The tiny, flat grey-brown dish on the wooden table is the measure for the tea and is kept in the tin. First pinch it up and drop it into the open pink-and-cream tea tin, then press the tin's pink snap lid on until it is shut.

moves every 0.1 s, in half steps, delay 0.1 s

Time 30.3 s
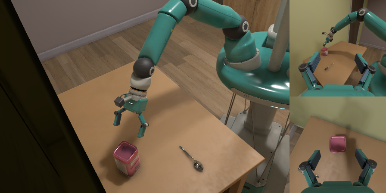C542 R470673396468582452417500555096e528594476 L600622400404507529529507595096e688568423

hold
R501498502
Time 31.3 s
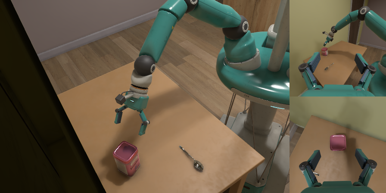C542 R471673396468582452417500555096e528593476 L600623400404507529529507595096e688568423

done
